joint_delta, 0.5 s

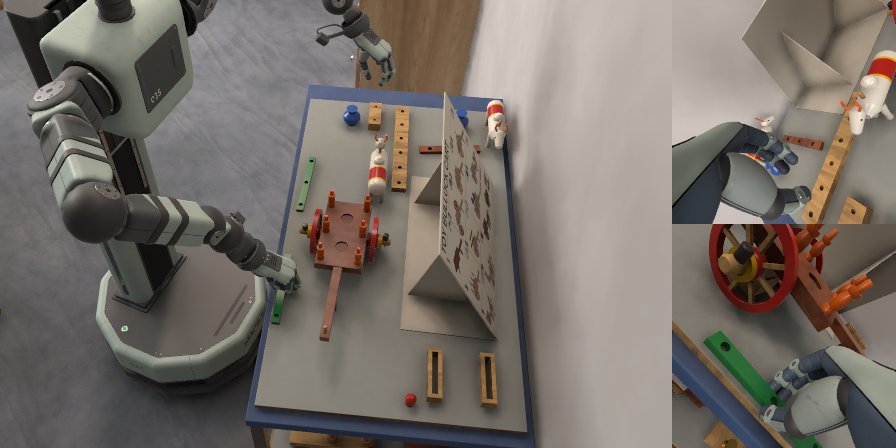R joints 108 44 37 117 19 32 -52, 474 -186 25, 1 0 -100, 95 31 0, 12, tips 13 26 105, 20 51 106, 5 51 106, -9 34 53. L joints 159 30 -17 126 -4 11 -39, 467 333 183, 8 0 -100, -99 8 -8, 22, tips 12 -22 104, 20 -57 106, 5 -57 105, -8 -34 56. Torso joints 737. Base. Camera 859 -834 1171, -24 58 -78, 92 40 2

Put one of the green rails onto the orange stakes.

R527499505513528490524488t501508498i499496499m500496498r500501497 L502500499502500501500500t500501500i500499500m500500500r500500500 B500500500
